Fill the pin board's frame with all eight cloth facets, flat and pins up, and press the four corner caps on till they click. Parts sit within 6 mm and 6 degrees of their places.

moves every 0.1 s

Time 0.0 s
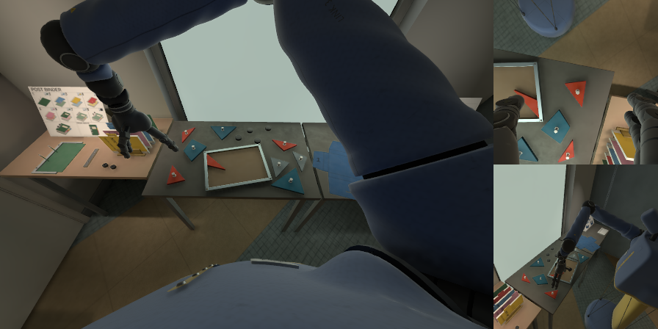C552 R403621357500600500401500489152t500408677i515590678m485590678e508502362

R500499499
B503504500
B510513500
B520524500
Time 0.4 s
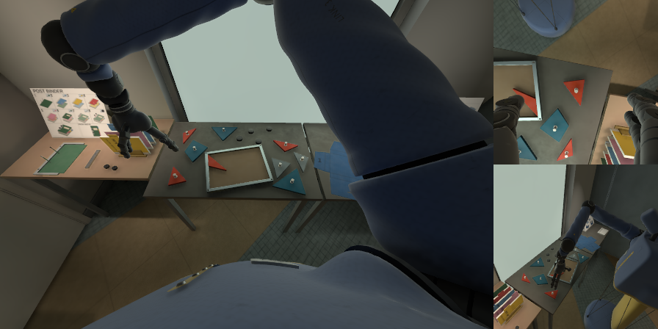C552 R402620358499600500401499489152t500408677i515590678m485590678e507503363

B529534500
B535542500
B536544499
B535542499
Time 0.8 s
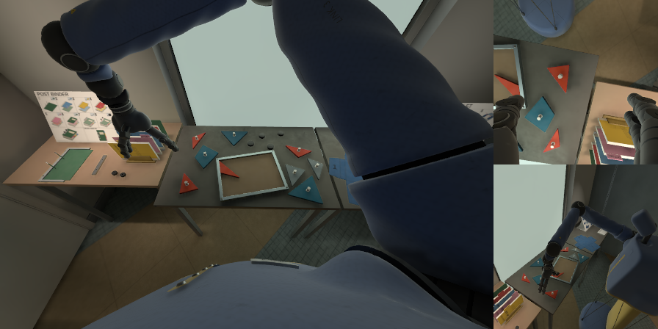C553 R403622357500600499401500489152t500408677i515590678m485590678e510503360

B530536500
B522527500
B512515500
hold
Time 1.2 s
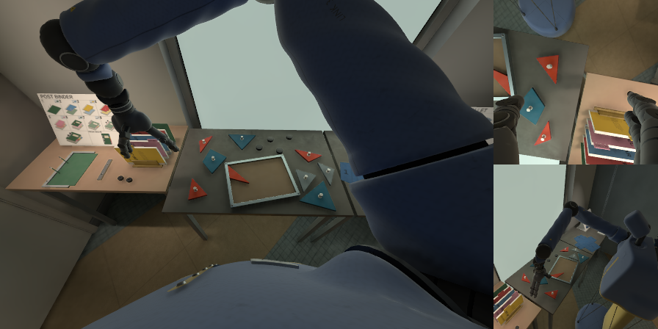C553 R404621356500600500401500489152t500408677i515590678m485590678e510502361

hold
hold
hold
hold
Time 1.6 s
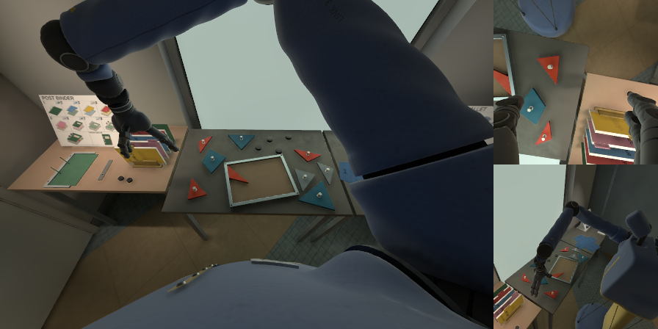C552 R403621357500600500401500489152t500408677i515590678m485590678e507503363

hold
hold
hold
R504503502t500505500i500495500m500495500
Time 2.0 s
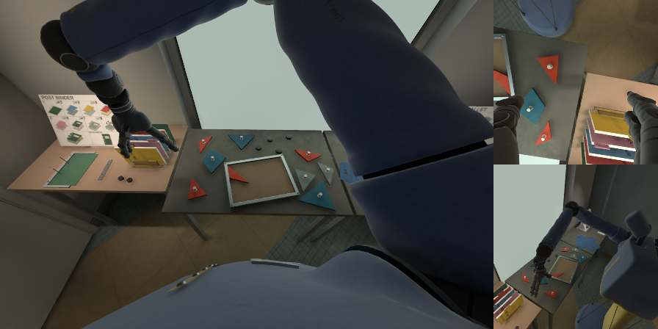C552 R403621357500600500401500489152t500408677i515590678m485590678e508503362

R507509506t500512500i500488500m500488500
R511516509
R514520512t500510499i500490499m500490499
R517524514t500508499i500489499m500489499
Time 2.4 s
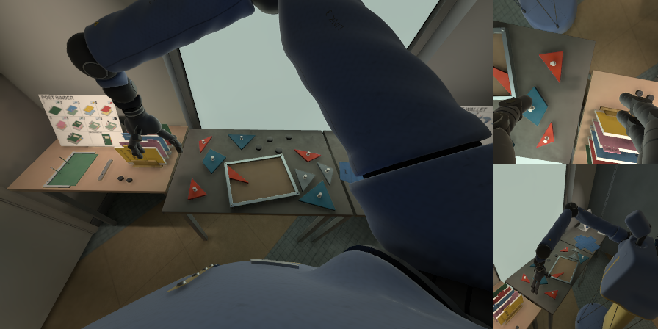C552 R407627361500600500401500489134t500421677i515577678m485577678e511507365

R519527516t500507500i500489500m500489500
R524533520t500506500i500488500m500488500e517518511
R527537522t500506500i500487500m500487500
R528540524t500507500i500488500m500488500
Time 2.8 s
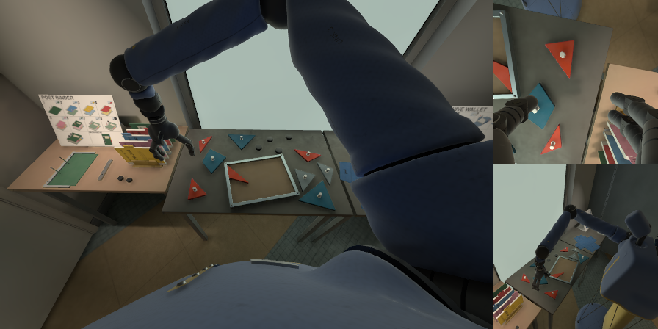C552 R419644371500600499401500489108t500430677i515561678m485561678e518514370

R528540524t500508500i500488500m500488500
R528541524t500509500i500488500m500488500e517525510
R528541524t500509500i500488500m500488500
R528540525t500509500i500488500m500488500
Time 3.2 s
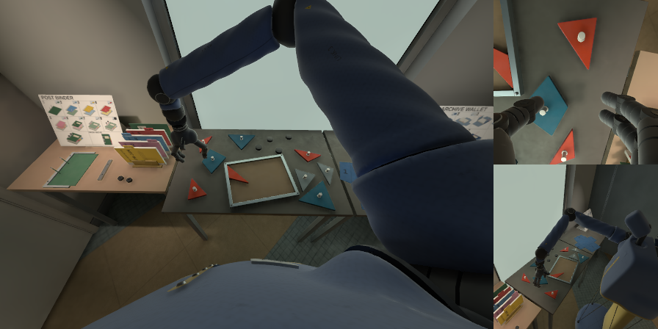C553 R430661382500600499401500489084t500440677i515547678m485547678e527524374

R529539525t500509500i500488500m500488500
R528531525t500509500i500488500m500488500
R528522524t500511500i500488500m500488500e516511504
R525512522t500512500i500488500m500488500e516505503
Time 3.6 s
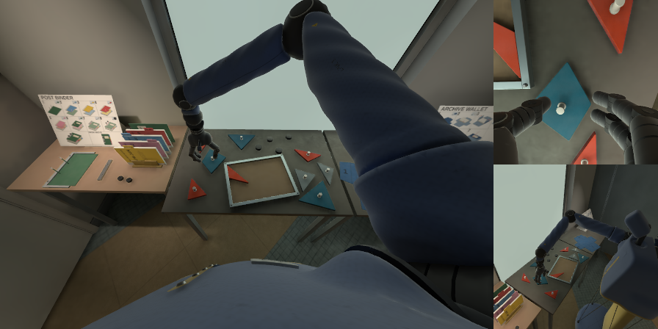C553 R442674393500600499401500489059t500452677i515533678m485533678e535532377

R522506518t500512500i500488500m500488500
R514503512t500512500i500494500m500494500
R508503507t500512500i500495500m500495500
Rt500512500i500496500m500496500
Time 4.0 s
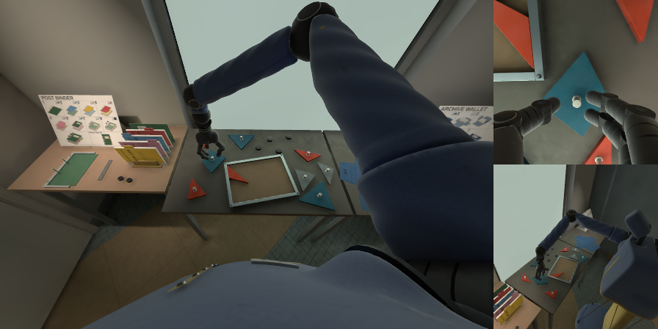C553 R448676398500600500401500489035t500467677i515524678m485524678e540534378

Rt500512500
Rt500505499i500495499m500495499
Rt500503500i500499500m500499500
Rt500504499i500497499m500497499
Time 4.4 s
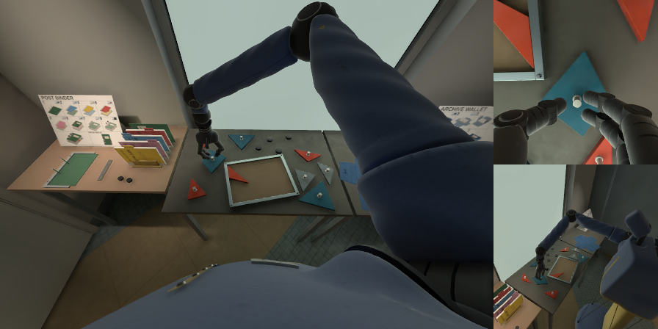C553 R448676398500600500401500489023t500475676i515520678m485520678e540534378

Rt500509497i500494498m500494498
Rt500501500i500499500m500499500
R498498498t500499501i500503501m500503501
hold
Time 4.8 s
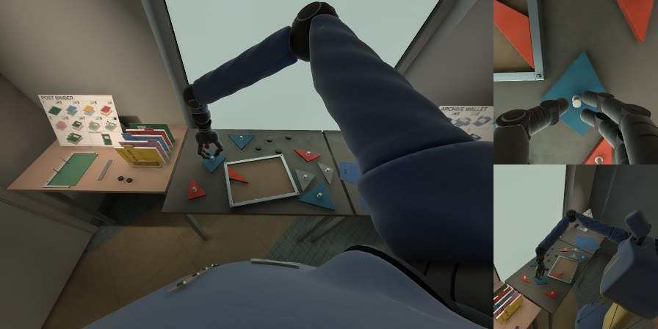C553 R448676398500600500401500489018t500478676i515518677m485518677e540534378

hold
hold
R500503499500500499500
R500508500
R499514499
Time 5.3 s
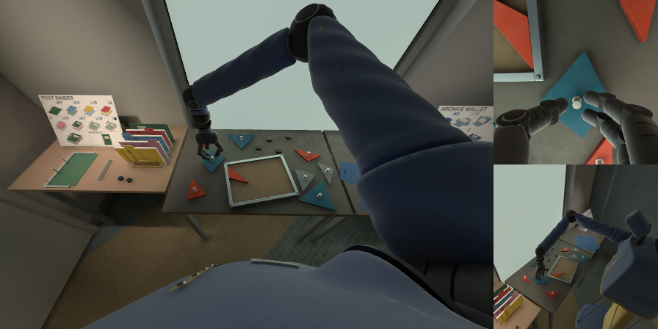C553 R448678398501600500401501489022t500477677i515521678m485521678e539535378

R499516499
R499514499
R500509499t500504500i500496500m500496500
R500504499t500505500i500495500m500495500
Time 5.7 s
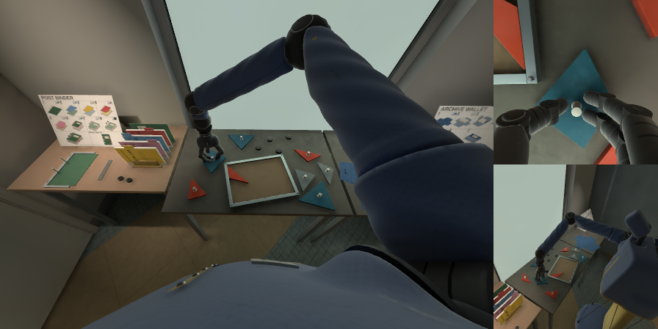C553 R448684398501600499401501489021t500478677i515521678m485521678e538540378

Rt500505500i500495500m500495500
Rt500505500i500495500m500495500
Rt500505500i500495500m500495500
Rt500505500i500495500m500495500
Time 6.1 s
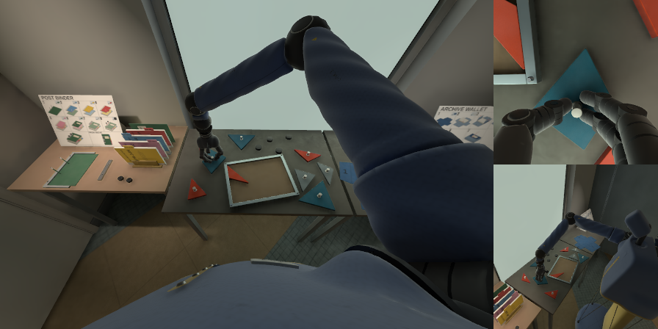C553 R448684398501600500401500489009t500484677i515515678m485516678e538540378

Rt500505500i500495500m500500499
Rt500500499i500495500m500501500
Rt500499500i500495500
Rt500502499i500499499m500496499
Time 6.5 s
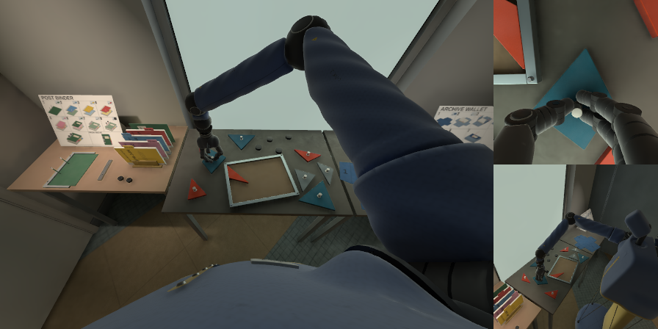C553 R448684398501600500401500489005t500485676i515509678m485516678e538540378

R499498499t500505499i500500499
R499492499m500496499e498494499
R499483499
R500473499t500502499m500496499
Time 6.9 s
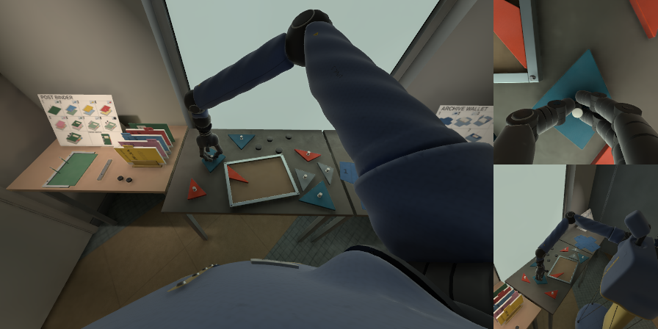C553 R448680398501600500401501489002t500488676i515509677m485516678e538536378

R502468498
R512470497500498500500
R525476495500495500500e524479499
R542485494500491500500
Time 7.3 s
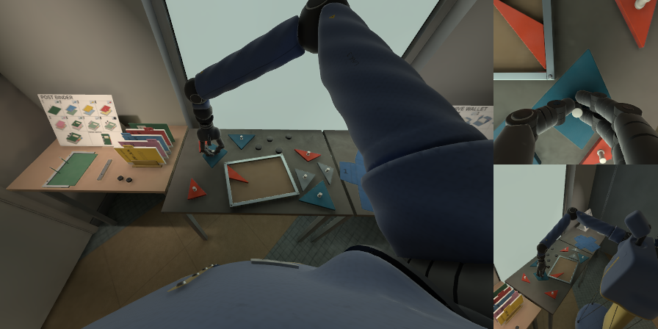C553 R452670397500600500401500487003t500487676i515509677m485516678e546527377

R554492492499488500500
R560497491499485500500e551488497
R562498490499482500500e550485494
R561498490500481499500
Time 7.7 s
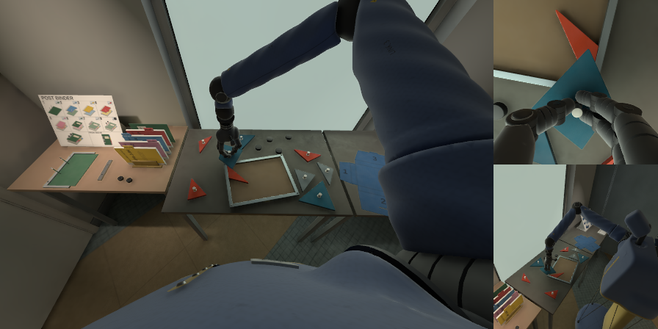C553 R474668394500600500405500468003t500487676i515509677m485515678e567521376

R562499490500481499500
R561499491499480500500e551490488
R562499491499480500500e550489486
R561498491500482499500e549490484
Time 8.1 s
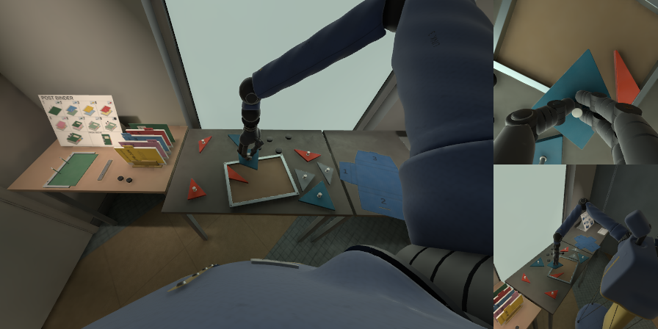C553 R501668391500600500418500442003t500487676i515509677m485515678e589515370

R561499490500483499500e549492482
R559501490499485499500e548495481
R555504491499488500500
R542511494500493500500e543519486
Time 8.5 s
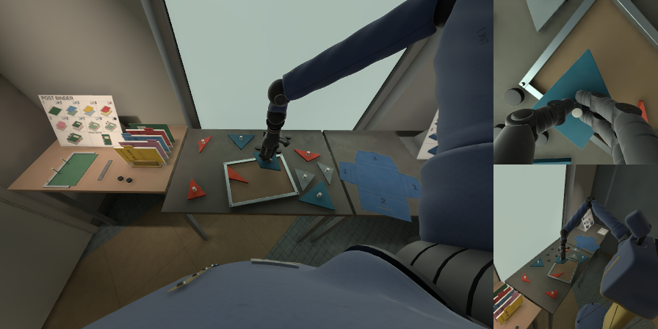C552 R529669387499600500436499423003t500487676i515509677m485515678e610513362

R529517495500497499500e538534491
R514517497e524536497
R504513499e512526500
R499506499
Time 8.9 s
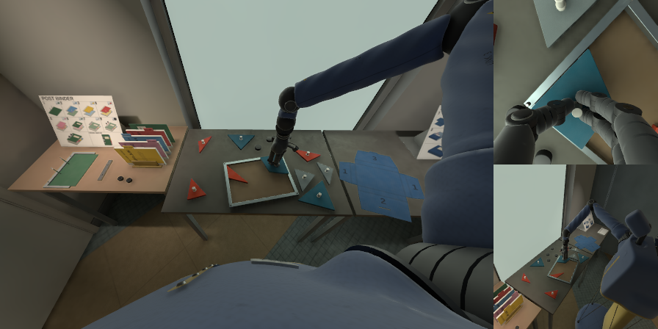C553 R537676386500600499438499421003t500487676i515509677m485515678e621525360

hold
hold
hold
R499500500500500501500e507510498
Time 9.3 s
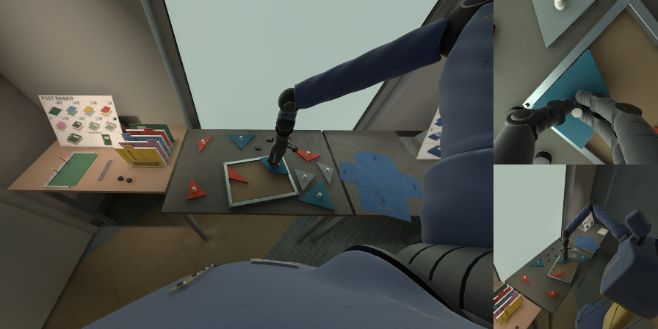C552 R537676386500600499438500422003t500487676i515509677m485515678e621526360

R498502501500501501500e509515498
R498504500500501501500e509517498
R498505499e507517499
R499506499e506518499
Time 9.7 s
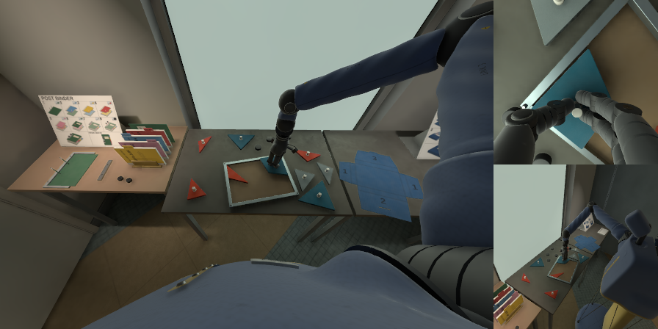C553 R537678386499600499437499422003t500487676i515509677m485515678e624532359

R499506499e506517499
R500506499e508517498
R501504501501500500500e506515498
R501503501e505511498
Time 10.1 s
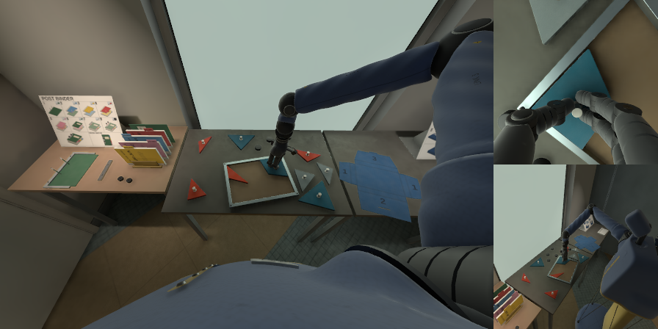C552 R537682387499600500437499422003t500487676i515509677m485515678e626538359

R500501501
R500500500t500501500m500499500
R500500499t500499500i500501500m500501500
Rt500497500i500503500m500502500
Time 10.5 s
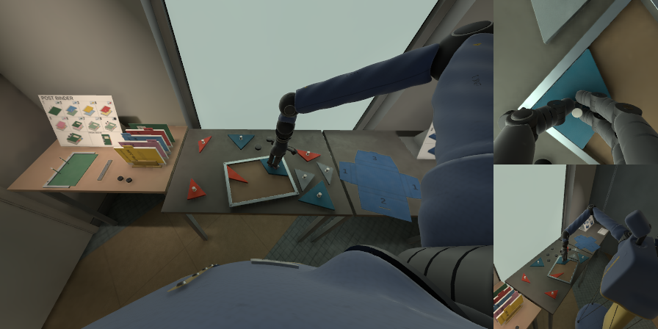C552 R537682387499600500437499422004t500487676i515509677m485516679e627539359

Rt500496500i500504500m500504500
Rt500495500i500505500m500505500
Rt500490501i500509501m500509500
Rt500490501i500509501m500509500
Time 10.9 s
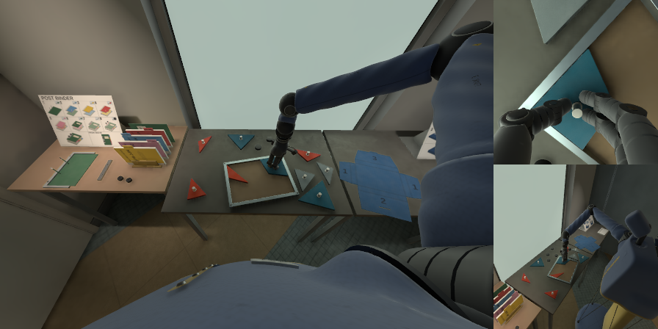C552 R538682387499600500437499422016t500481676i515516678m485522678e627539359

Rt500490501
R499498499t500492501m500501500
R499492499m500496500
R500484499t500502499i500499499m500498499
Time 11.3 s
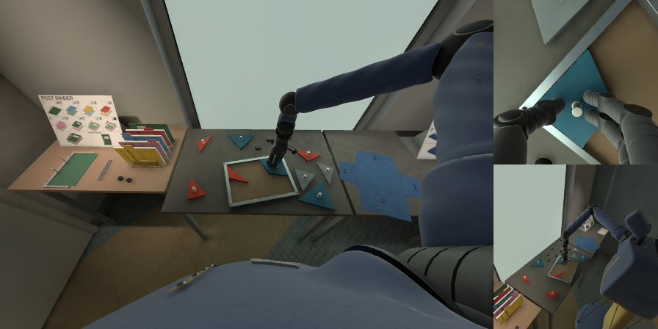C553 R538680387499600500437499422028t500472677i515521678m485524678e627538358

R503476497t500506499i500498499m500498499
R507473494500501500500t500504500i500501500m500498500
R519478488500503500500t500501500i500499500e521488484
R533485481500507500500t500501500m500497500
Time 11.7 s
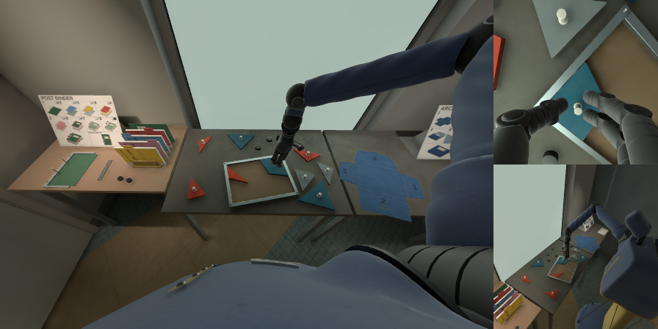C553 R544671384499600500435499424022t500477676i515520678m485522678e633533354

R544492475500510499500t500500501i500501500m500499500
R550498472499513499500t500500501
R549500472499513499500e546505460
R546501473500511499500t500500499
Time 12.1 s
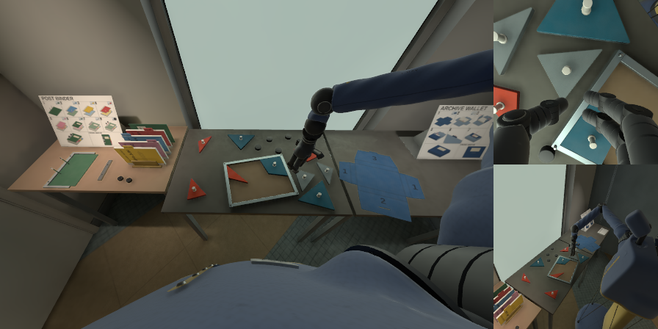C552 R562670374499600500424499435022t500477677i515521678m485521678e652534338

R536506478500507499500t500500499e535520465
R527510483e527525472
R516511490499501499500e516515484
R507509495
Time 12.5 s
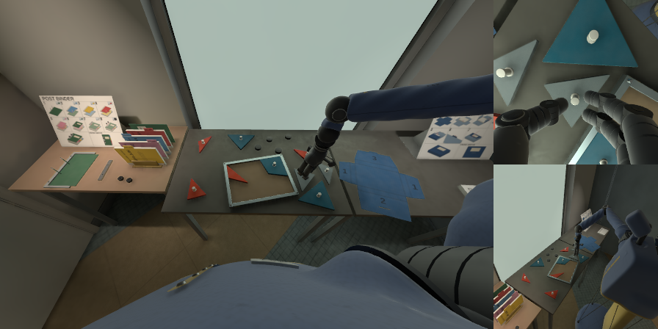C552 R574674367499600500420499441022t500477676i515521678m485521678e663541327

R501505499
hold
hold
R500498498
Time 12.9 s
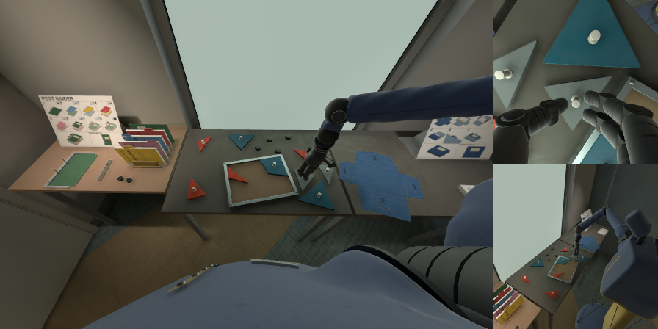C552 R575676367500600500420500441022t500477676i515521678m485521678e663542327

hold
hold
R499503500
R499508500501500500500
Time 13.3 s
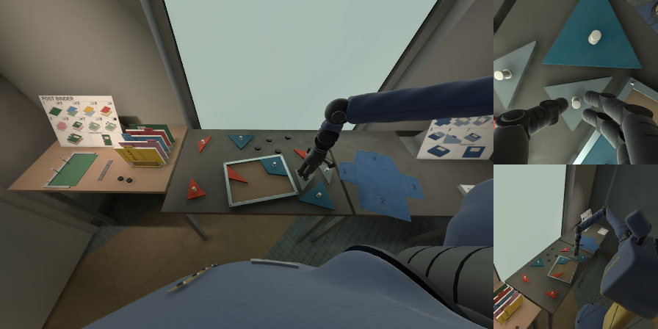C552 R575677367500600500419500441022t500477676i515521678m485521678e663542327

R500513500e505516496
R500516499e504522496
R500514499e503517498
R499509498t500503500i500497500m500496500
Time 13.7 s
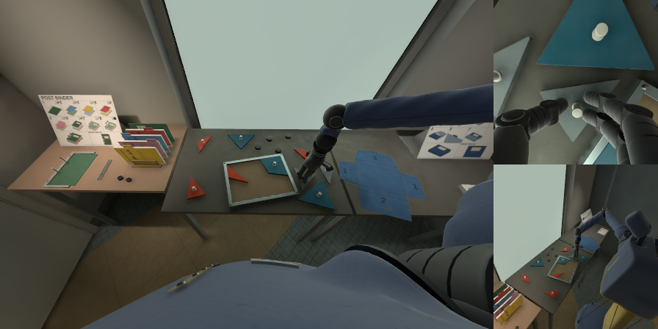C552 R575683367500600500419500441022t500477676i515521678m485521678e663549327

R498501499t500504500i500496500
R499502498500500500500t500504500m500496500
Rt500504500i500496500m500496500
Rt500504500i500496500m500496500
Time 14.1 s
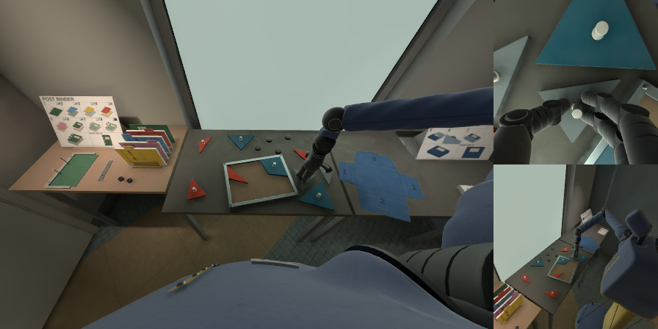C552 R575685367500600500419500441014t500481676i515518678m485517678e663550327

Rt500504500i500496500m500499500
Rt500504500i500496500m500501500
Rt500504500i500496500
Rt500504500i500496500
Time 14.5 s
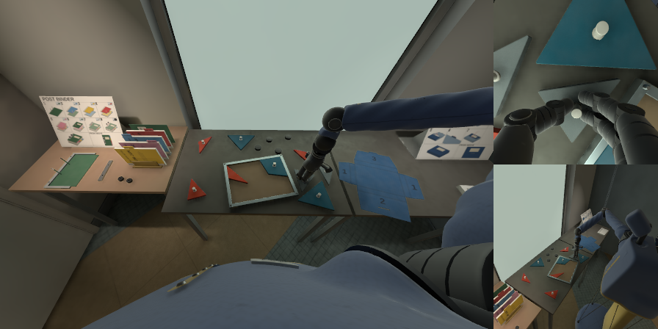C552 R575685367500600500419500441007t500486676i515513678m485517678e663550327

Rt500504500i500496500
Rt500499500i500496500
Rt500501500i500501500m500499500
Rt500502499i500499499m500496499
Rt500503499m500497499
R499498499t500503499m500497499
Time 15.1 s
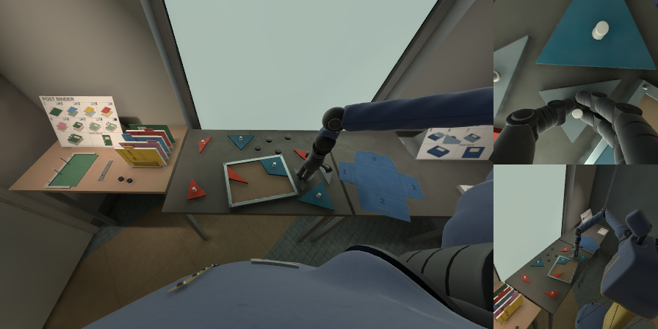C552 R575685367500600500419500441003t500488676i515509677m485517678e663550327

R499491499
R499482499
R499473499
R496469498
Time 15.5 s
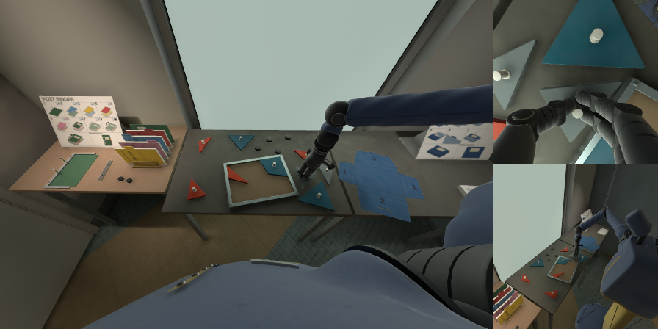C552 R575677367500600500419500441002t500488676i515509677m485517678e664548325

R486470497
R473476495e487488515
R456484492500499500500e476490528
R444492491500498500500e464495539
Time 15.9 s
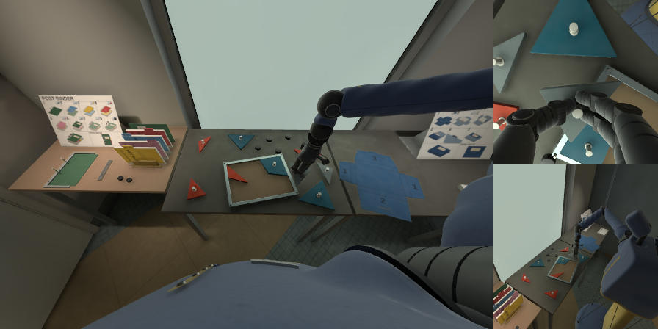C552 R562667365499600501420500440002t500488676i515509677m485517678e659541332

R438496489499497500500e455499545
R437498488499497500500e453500544
R437499487500497500500e451500542
R438499487500497500500e446502540
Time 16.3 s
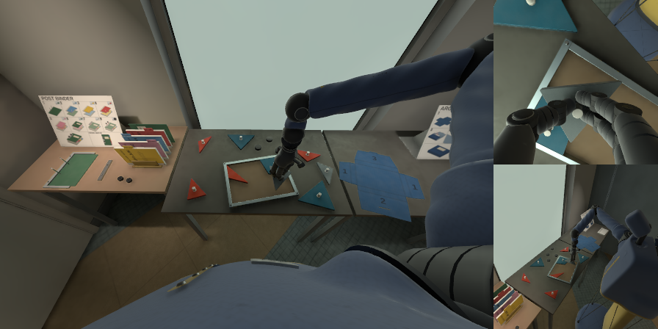C552 R536668360500600500423500437002t500488676i515509677m485517678e638541352

R438498488500497500500e444504537
R437499488500497501500e443504533
R437499488500497501500e441503530
R438499488500497501500e440505526
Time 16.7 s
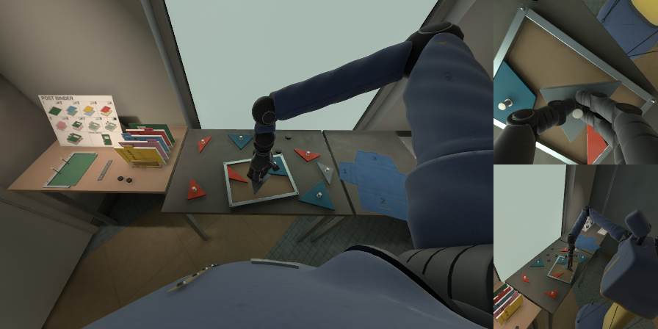C552 R509667355500600500426500433002t500488676i515509677m485517678e611541367

R439500488500498500500e440505524
R444504489500498500500e444509519
R455510492e457514513
R471519493e471520507
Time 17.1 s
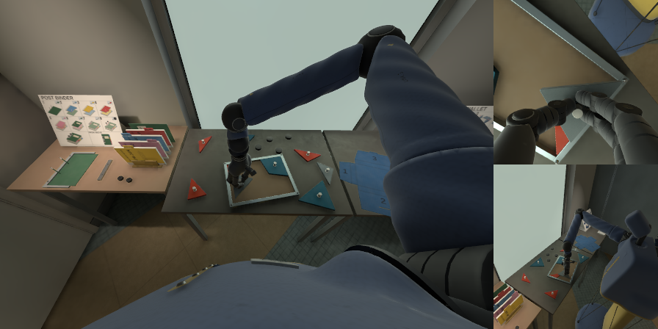C552 R489671351501600500427500432002t500488676i515509677m485517678e587544376

R486515497e488514504
R496513498e498511501
R499505499e503506501
hold
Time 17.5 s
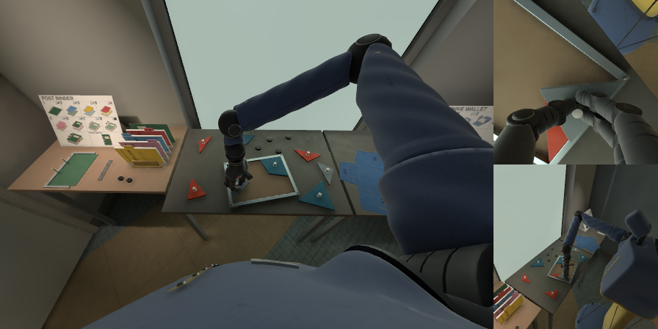C552 R487676351500600500427500432002t500488676i515509677m485517678e582549377

hold
hold
R500501499500499501500
R501503498500498502500
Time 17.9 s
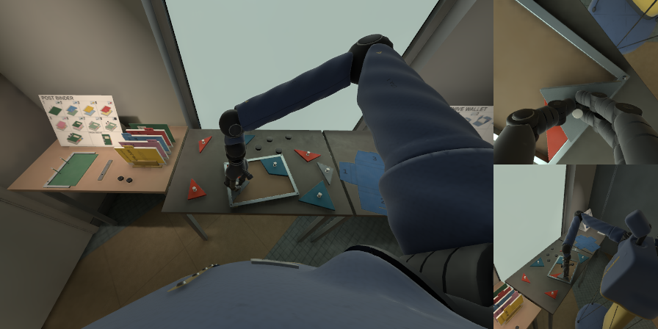C552 R487676351499600500428499431002t500488676i515509677m485517678e583549377

R501504498
R500505499500499500500
R499507499
R499507499
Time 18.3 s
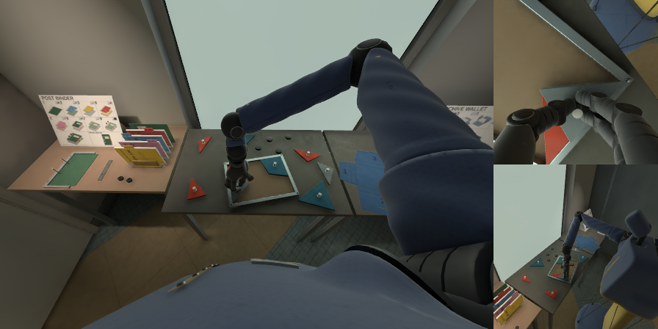C552 R487679351499600500429499430002t500488676i515509677m485517678e584552377

R498506500
R498504501
R498503500
R498502500500500500500
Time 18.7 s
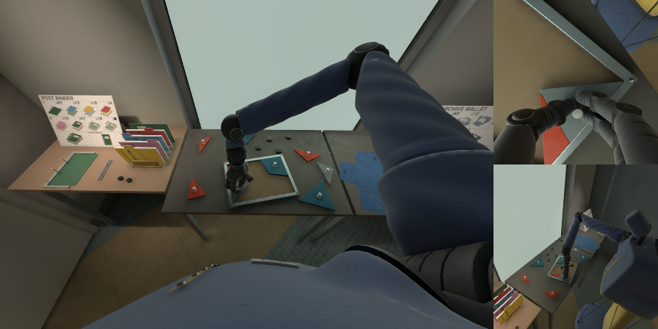C552 R486682351499600500429499430002t500488676i515509677m485517678e583553377

Rt500501500m500499500
R499500499t500499500i500501500m500501500
Rt500498500i500503500m500502500
Rt500496500i500504500m500504500
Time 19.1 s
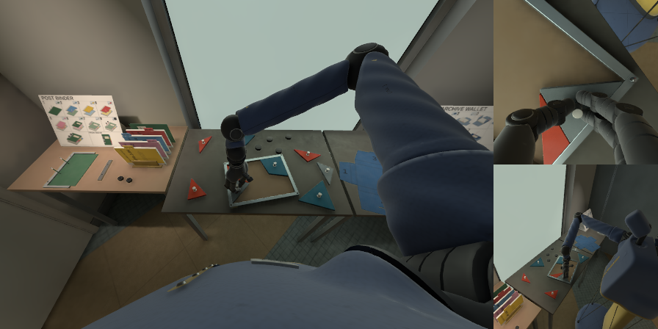C552 R486682351499600500429499430004t500488676i515510677m485518678e583554377

Rt500495500i500505500m500505500
Rt500489500i500509501m500506500
Rt500489500i500509501m500502500
Rt500490500m500499500
